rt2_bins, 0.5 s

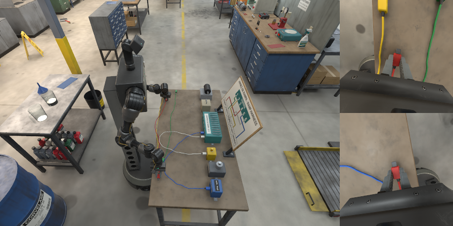R 171 -507 885, -4 -26 -97, -99 17 0, 19. L 314 361 884, 9 24 -97, 94 -33 0, 19. Base. Camera 215 -1118 2163, 6 70 -71, 99 -11 -2

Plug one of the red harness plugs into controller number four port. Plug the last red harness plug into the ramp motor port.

0 175 177 163 129 129 186 255 161 131 160 128 128 80 255 128 128 128
